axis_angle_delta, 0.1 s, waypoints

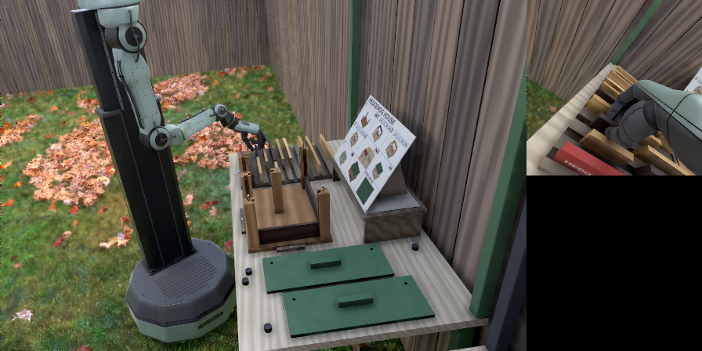R 90 496 50, 8 13 -99, 51 85 15, 15, tips 19 39 148, 31 73 150, 8 73 150, -13 48 79. Base. Camera 1602 -486 897, -72 48 -49, 60 80 -9

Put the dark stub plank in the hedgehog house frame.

position: 0.0 0.0 0.0; rotation: -0.85 0.52 0.05 0.1; gripper: 1.4; thumb: 0.0 0.0 0.0; index: 0.0 0.0 0.0; middle: 0.0 0.0 0.0; ring: 0.0 0.1 -0.1
base: 0.0 0.0 0.0
